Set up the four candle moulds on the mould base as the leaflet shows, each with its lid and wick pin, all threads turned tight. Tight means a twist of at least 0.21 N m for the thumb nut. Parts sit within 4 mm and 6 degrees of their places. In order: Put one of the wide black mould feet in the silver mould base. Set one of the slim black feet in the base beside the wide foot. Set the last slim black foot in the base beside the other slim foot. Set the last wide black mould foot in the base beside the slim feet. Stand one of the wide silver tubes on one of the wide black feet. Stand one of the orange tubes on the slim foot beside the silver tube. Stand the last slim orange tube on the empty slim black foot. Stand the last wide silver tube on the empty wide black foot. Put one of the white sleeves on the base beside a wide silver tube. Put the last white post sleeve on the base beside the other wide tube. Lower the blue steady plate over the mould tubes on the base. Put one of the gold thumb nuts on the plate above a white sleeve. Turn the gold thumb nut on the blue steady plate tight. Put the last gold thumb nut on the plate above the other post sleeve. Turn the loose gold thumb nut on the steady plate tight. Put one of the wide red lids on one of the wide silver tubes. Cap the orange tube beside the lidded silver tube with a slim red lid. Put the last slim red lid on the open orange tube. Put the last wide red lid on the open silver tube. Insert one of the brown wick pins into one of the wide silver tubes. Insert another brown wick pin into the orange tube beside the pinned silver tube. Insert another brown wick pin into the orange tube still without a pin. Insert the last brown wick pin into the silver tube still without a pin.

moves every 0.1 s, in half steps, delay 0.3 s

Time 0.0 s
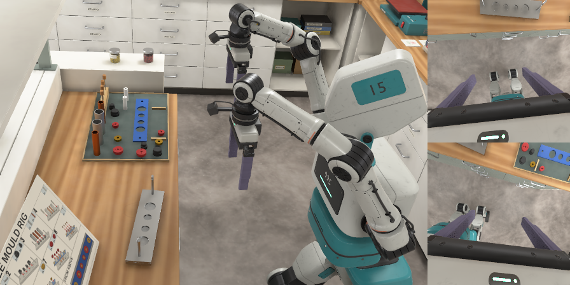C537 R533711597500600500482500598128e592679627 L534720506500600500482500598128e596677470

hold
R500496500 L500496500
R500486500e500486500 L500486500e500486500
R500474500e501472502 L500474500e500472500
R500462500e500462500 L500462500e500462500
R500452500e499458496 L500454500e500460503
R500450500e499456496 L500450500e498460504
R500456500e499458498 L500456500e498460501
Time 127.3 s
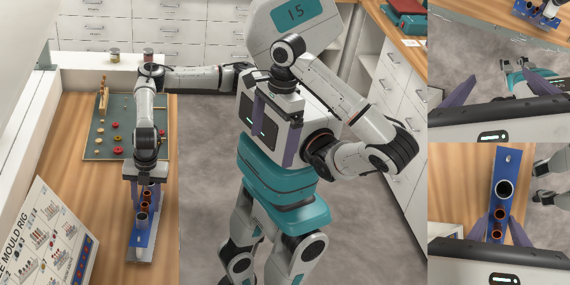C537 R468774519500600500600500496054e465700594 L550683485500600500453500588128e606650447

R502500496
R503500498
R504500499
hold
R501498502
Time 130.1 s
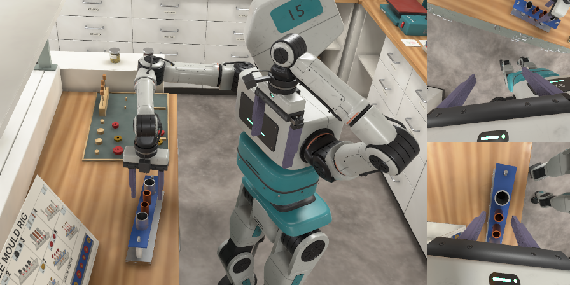C537 R468765526500600499600500496070e464696602 L550683484500600500453500588128e606650447

R501510604502496499500e522500602
R501514604
R501514601502498499500
R501516601503498500500
R501514601503496500500
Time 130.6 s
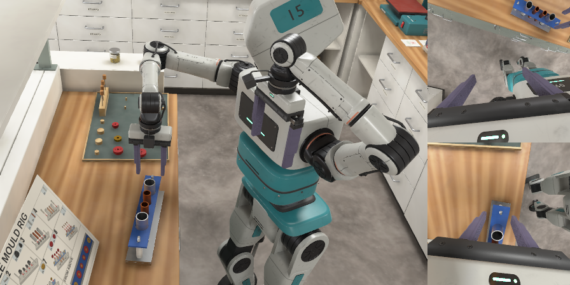C537 R468765554500600499600500499057e466697630 L550683484500600500453500588128e606650447

R502514603
R501516601502498499500
R501516601502498499500
R501518601502498499500
R501520601502498499500
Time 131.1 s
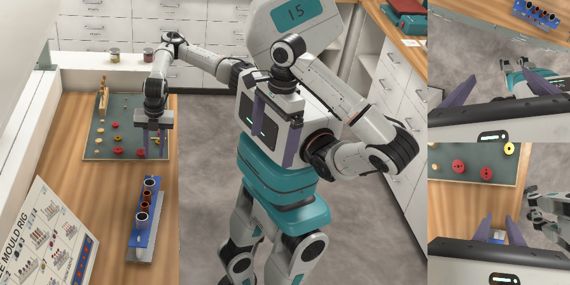C537 R468769582499600499600501501038e480701657 L550683484500600500453500588128e606650447

R500524600500498500500
R500530597501498502500
R500536584503498500500
R501540568e555506521
R499538544
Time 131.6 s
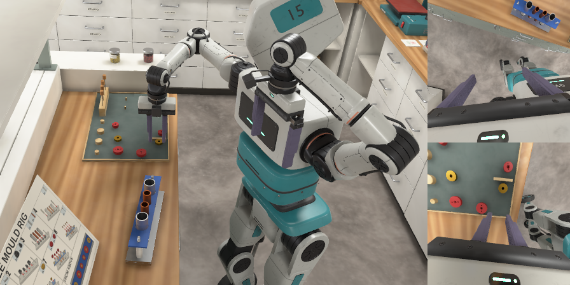C537 R468774610500600499600500504038e504704677 L550683484500600500453500588128e606650447

R500532523
R500518510
R500508503500498500500
hold
R502500499500500500500
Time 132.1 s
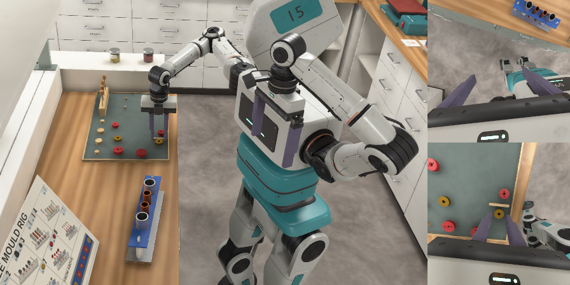C537 R468784626500600500600500504038e516705683 L550683485500600500453500588128e606650447

R500500500
R500510500
R499522498
R499524498
R500518500500500500462
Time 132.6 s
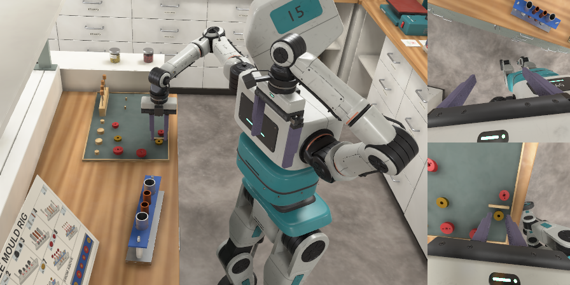C537 R468786627500600500600500505038e516704683 L550683484500600500453500588128e606650447

R500510500
R500504500
R500502500
hold
hold
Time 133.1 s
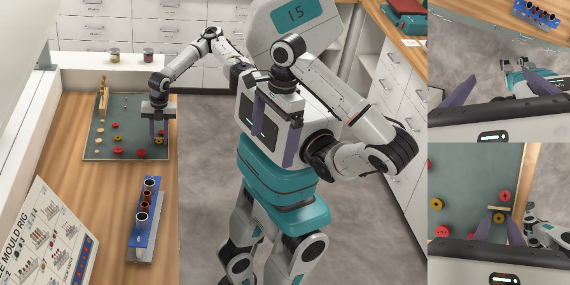C537 R468790626500600500600500505036e515704682 L550683484500600500453500588128e606650447

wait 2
R501482492500492500500
R500460477500480500500
R499448450500464500500
R500448426500448500500
R502452412500436500500
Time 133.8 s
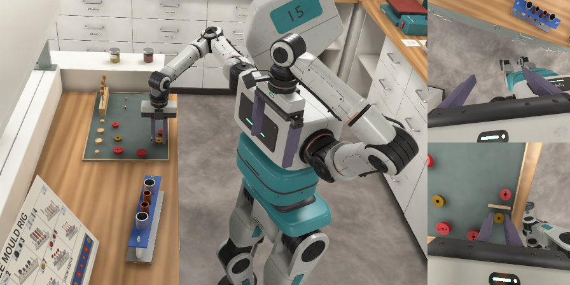C537 R468788625500600500600500510027e515704682 L550683485500600500453500588128e606650447

R501456408500428500500
R502460409500424500500e417488446
R500462410500422500500e420480441 Le502494496
R500464410499422498500e426478436
R500468413500422500500
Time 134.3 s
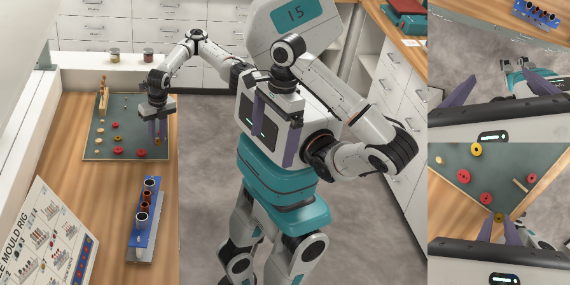C537 R469774604499600500579500562027e499704675 L550683485500600500453500588128e606650447

R502468412500422500500
R501468408500422500500
R501472402497424500500
R501478402497428500500
R501488408500440500500e460486411
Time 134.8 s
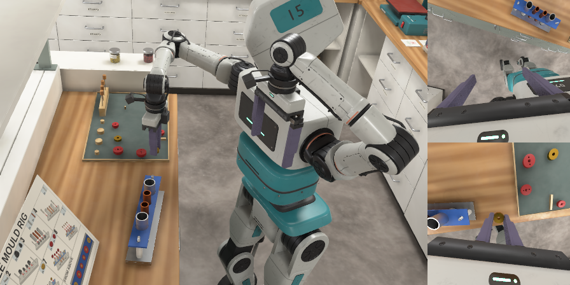C537 R469764576500600501507499600027e475698650 L550683485500600500453500588128e606650447

R501500420500452500500e471488418
R501514446498468501500
R499522473498480501500
R500516490
hold
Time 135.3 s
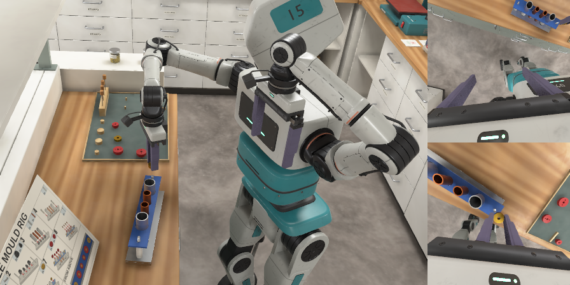C537 R470762555500600501458499591027e467695631 L550683484500600500453500588128e606650447

hold
hold
R498506501
R498512501
R500514500
R500512500
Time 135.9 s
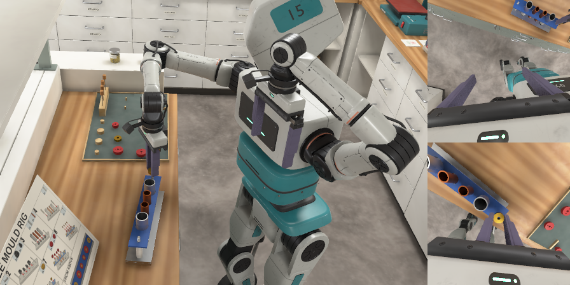C537 R470764552500600500453500588027e466697627 L550683484500600500453500588128e606650447

R501512502
R500510500
R500506500
R500502500
hold
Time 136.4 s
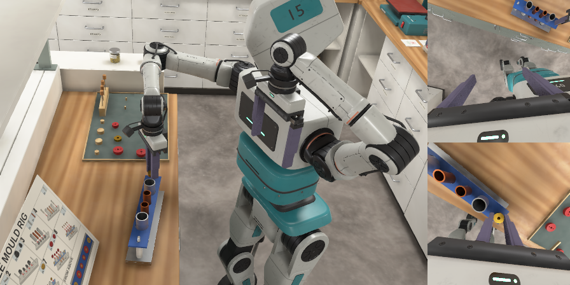C537 R470768553500600500453500588027e466698627 L550683484500600500453500588128e606650447

hold
R500504500
R500506500
R500508500
R500508500500508500500
R500504500500546500500
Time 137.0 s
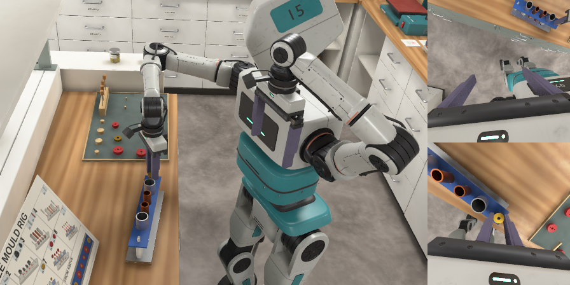C537 R470769553500600500453500588027e466699627 L550683484500600500453500588128e606650447

R500504500500586500500
R499504498500604500500e500494500
R499504498500608500500
R499504498498608501500
R499504498498608501500
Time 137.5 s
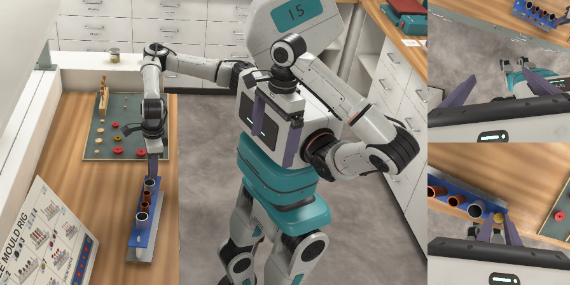C537 R470770553500600500485500599027e465700627 L550683484500600500453500588128e606650447

R499504498500608500500
R499504498498608501500
R499504498498608501500e501496504
R499504498500608500500
R499504498500608500500
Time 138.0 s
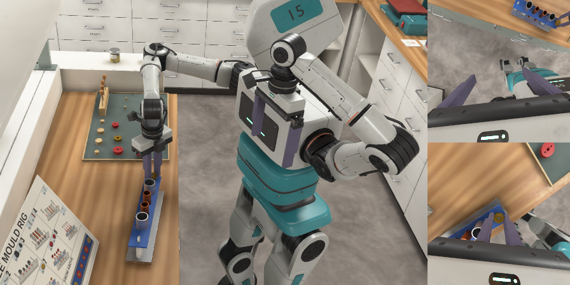C537 R470770552500600501577500564027e465699627 L550683485500600500453500588128e606650447

R499504498498610501500
R500504500498610501500e501496504
R500504500500608500500
R500504500500608500500
R500504500500608500500
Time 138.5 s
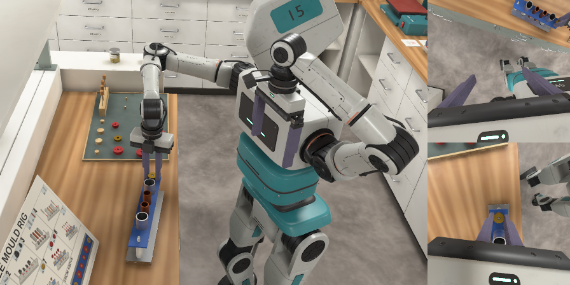C537 R470770552500600500595500468027e466699627 L550683485500600500453500588128e606650447

R500504500500608500500
R500504500500608500500e500496500
R500504500500608500500
R500504500500608500500
R500504500500608500500
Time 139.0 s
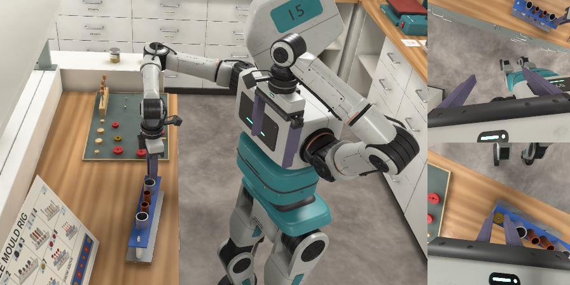C537 R470770552500600500522500402027e466698627 L550683485500600500453500588128e606650447

R500504500500608500500e501494504
R500504500500596500500
R500504500500580500500
R500504500500548500500
hold
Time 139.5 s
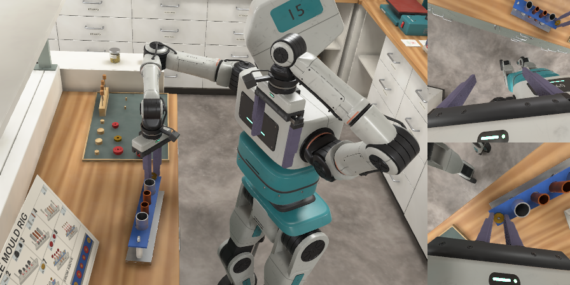C537 R470770553500600500428500430027e466697627 L550683484500600500453500588128e606650447

hold
hold
R500504500500500500511
hold
hold
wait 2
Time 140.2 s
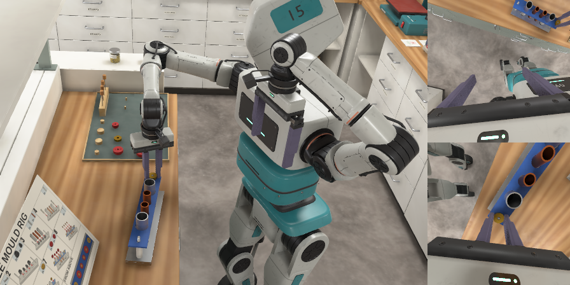C537 R470770553500600500408500462027e466697627 L550683485500600500453500588128e606650447

hold
R500498500500474500500
R499496498500428500500
R499498498500396500500
R500500500500386500500e500498500
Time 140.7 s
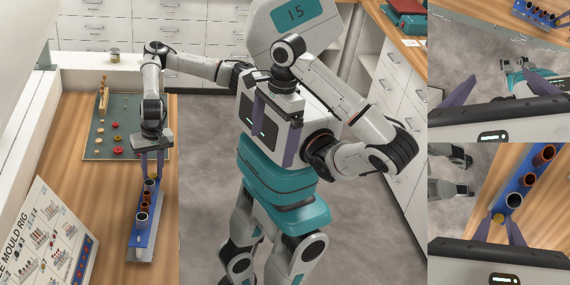C537 R470771553500600500408500462038e466697627 L550683484500600500453500588128e606650447

R500500500500384500500
R499500498500384500500
R499500498500386500500
R500500500500386500500e500500500
R500500500500384500500
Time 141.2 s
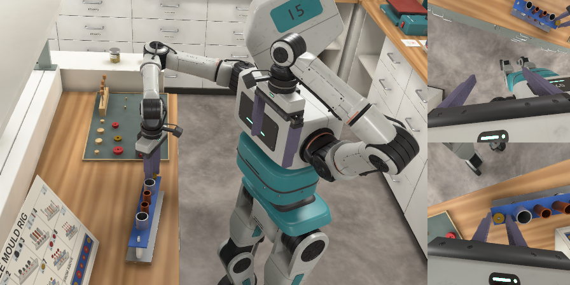C537 R470770553500600500473500404038e466697627 L550683485500600500453500588128e606650447

R500500500500384500500
R502500499500386500500
R502500499499386498500e501498504
R500500500499386498500
R500500500500386500500
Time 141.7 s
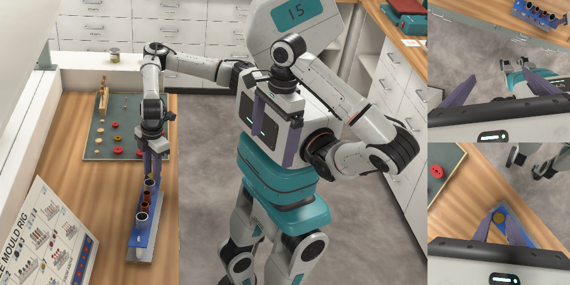C537 R470770552500600500573501432038e465698627 L550683484500600500453500588128e606650447

R500500500500384500500
R501500502500384500500e500498497
R500500500500386500500
R500500500500386500500
R501500502500384500500
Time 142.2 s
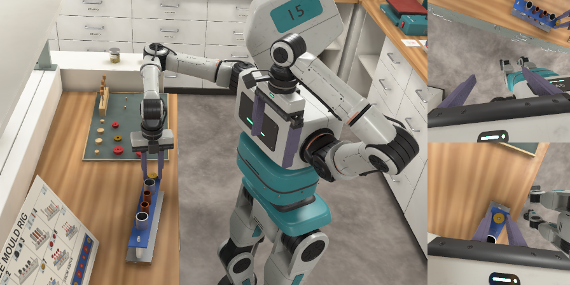C537 R470771552500600500594500534038e466699627 L550683484500600500453500588128e606650447

R501500502500384500500e500500500
R500500500500386500500
R500500500500386500500
R500500500500384500500
R498500501500384500500e500496497
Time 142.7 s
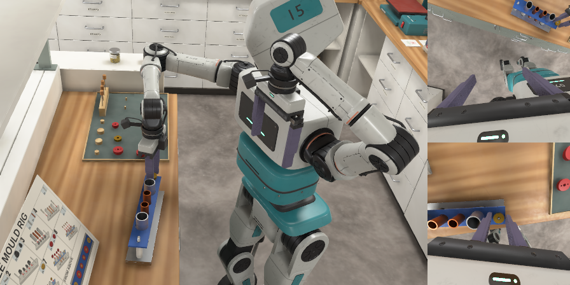C537 R470770553500600500513500599038e466699627 L550683485500600500453500588128e606650447

R498500501500396500500
R500500500500416500500
R501500502500446500481
R500500500500476500500
hold
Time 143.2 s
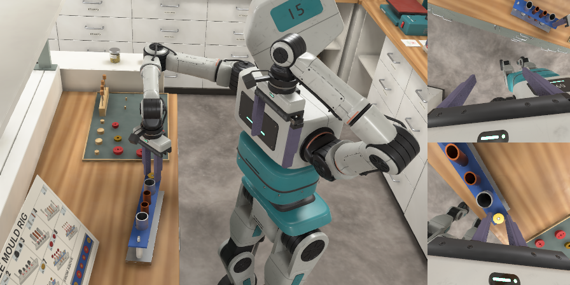C537 R470770553500600500420500560038e466699628 L550683484500600500453500588128e606650447

hold
hold
hold
hold
hold
R500500500501548502500
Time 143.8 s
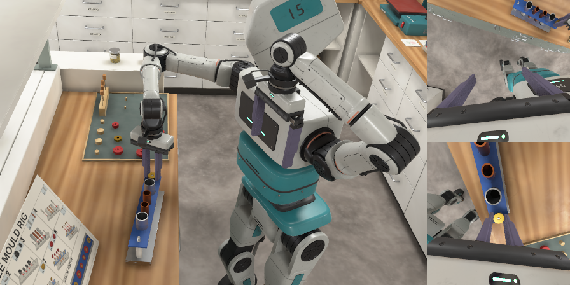C537 R470770553500600500408500538027e466700628 L550683484500600500453500588128e606650447

R500500500500596500500
R500500500500612500500e500496497
R500500500500614500500
R502500499500614500500
R502500499500614500500
R502500499500614500500e499494498
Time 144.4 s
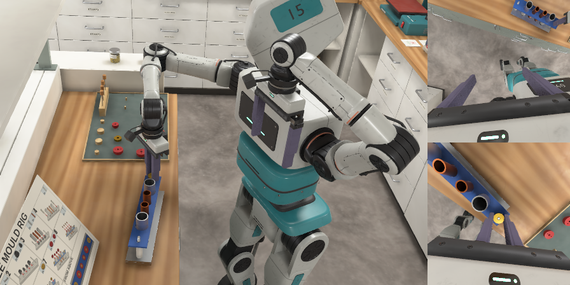C537 R470770553500600500452500588027e466700628 L550683484500600500453500588128e606650447

R502500499500614500500
R499500498500614500500
R499500498500614500500
R499500498500614500500e500496500
R499500498500614500500
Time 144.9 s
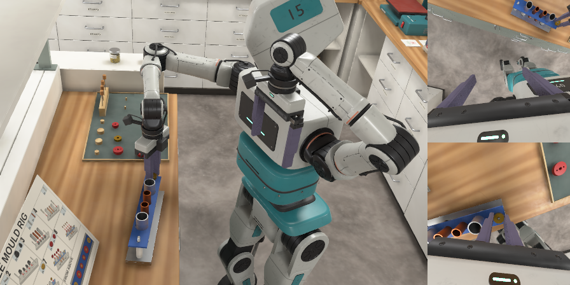C537 R470770553500600500555500583027e466699627 L550683484500600500453500588128e606650447

R499500498500614500500
R499500498500614500500
R499500498498614501500e501492502
R499500498498614501500
R499500498500614500500
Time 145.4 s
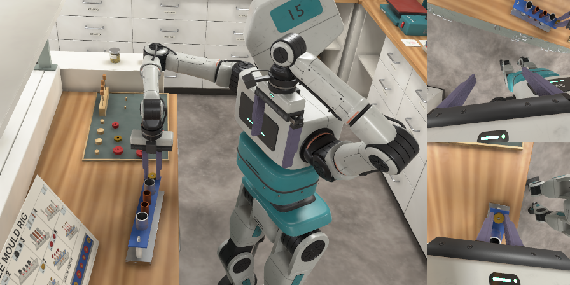C537 R470771552500600500600500491027e466699627 L550683485500600500453500588128e606650447

R499500498500614500500
R499500498500614500500
R497500500500614500500e500496500
R498500501500614500500
R498500501500616500500
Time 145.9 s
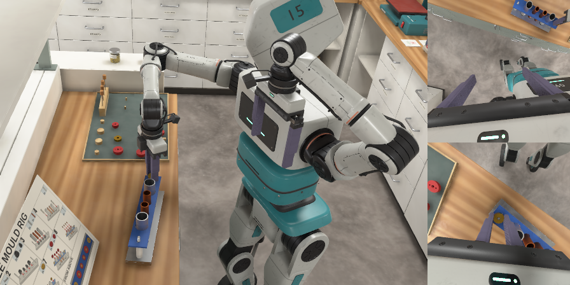C537 R470771553500600500538500408027e466698627 L550683485500600500453500588128e606650447

R498500501500616500500
R500500500500612500500e501490502
R500500500500598500500
R500500500500580500500
R500500500500548500500
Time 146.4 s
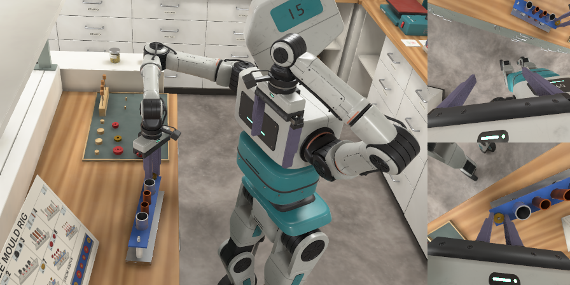C537 R470771553500600500436500423027e466698628 L550683484500600500453500588128e606650447

hold
hold
hold
R500500500500500500511
hold
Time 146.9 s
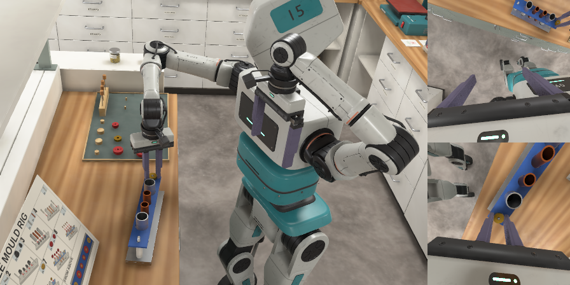C537 R470771553500600500408500462027e466697627 L550683484500600500453500588128e606650447

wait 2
R500500500500474500500
R500500500500428500500
R498500501500396500500
R497500500500386500500
R499500498500384500500e499498496
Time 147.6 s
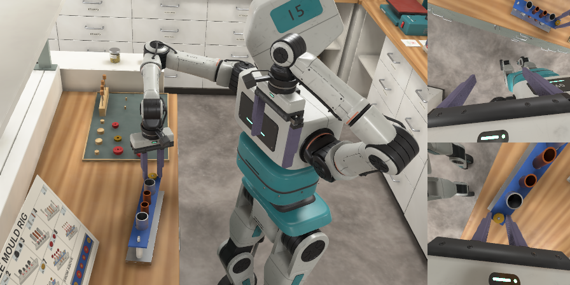C537 R470771553500600500411500455038e466697627 L550683484500600500453500588128e606650447

R502500499500384500500
R500500500498386501500
R500502500498386501500
R500500500500384500500
R502500499500384500500e500496500
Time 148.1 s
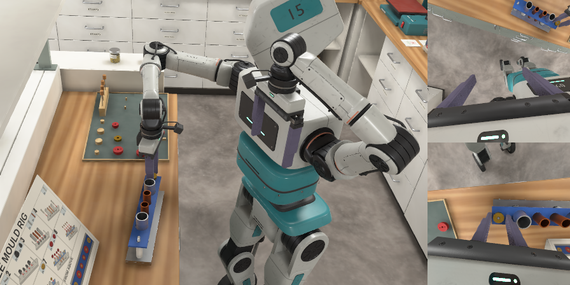C537 R470771552500600500494500400038e466698627 L550683484500600500453500588128e606650447

R502500499500386500500
R500500500501386502500
R500500500500384500500
R500500500500384500500
R500500500500386500500e500498497
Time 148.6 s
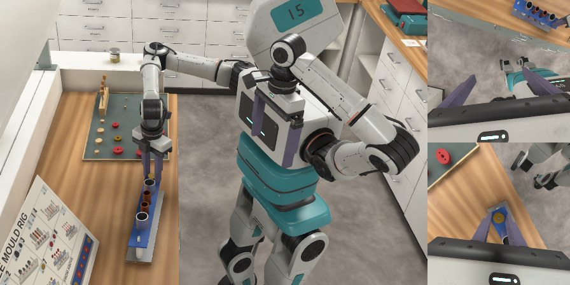C537 R470771552500600500586500449038e466698627 L550683484500600500453500588128e606650447

R502500499500386500500
R502500499500384500500
R501500502500384500500
R500500503500386500500e501498504
R500500500500386500500
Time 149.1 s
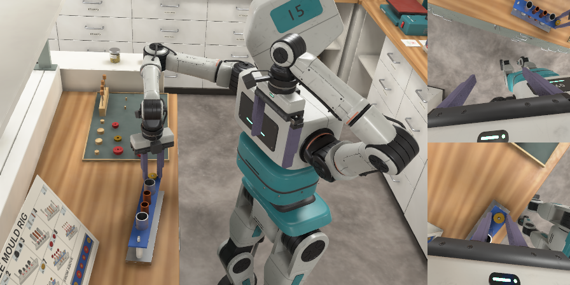C537 R470771552500600500585500553038e466699627 L550683484500600500453500588128e606650447

R500500500500386500500
R501500502500384500500
R500500503501384502500e500496497
R498500501501386502500
R500500500500396500500
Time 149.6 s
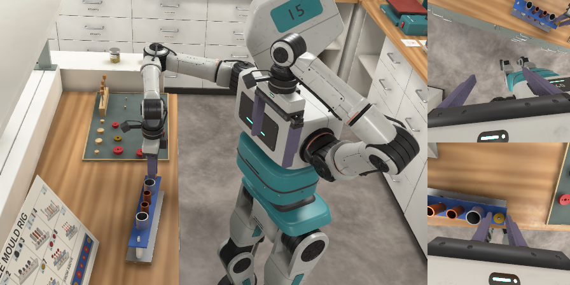C537 R470771552500600499492500600038e466700628 L550683484500600500453500588128e606650447

R500500500502416499500
R500500500500444500480
R500500500500476500500
hold
hold
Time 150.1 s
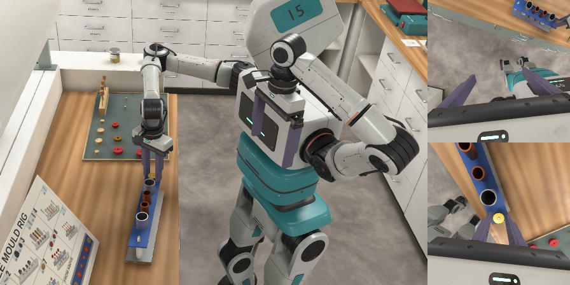C537 R470771553500600500412500548038e466700628 L550683484500600500453500588128e606650447

hold
hold
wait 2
R500500500500548500500
R500500500500596500500e500496500
R500500500500612500500
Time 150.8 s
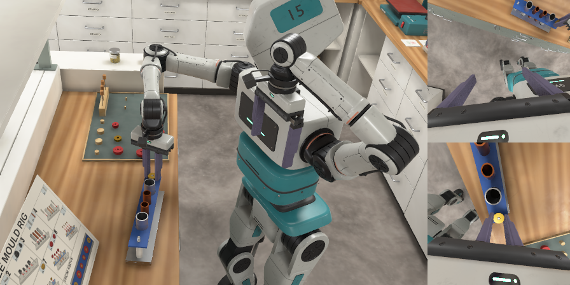C537 R470771553500600500408500539027e466700628 L550683484500600500453500588128e606650447

R500500500500614500500
R500500500500614500500e500494497
R499500498500614500500
R499500498500614500500
R499500498500614500500
